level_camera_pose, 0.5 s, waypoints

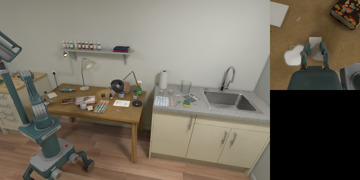R -1073 999 1565, 37 68 63, 87 -1 -49, 29. Base. Camera 1806, 0 47 88, 100 -1 0
R232750641537568563587499451029 B500500500

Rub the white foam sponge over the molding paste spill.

R224757646537568563587499451029
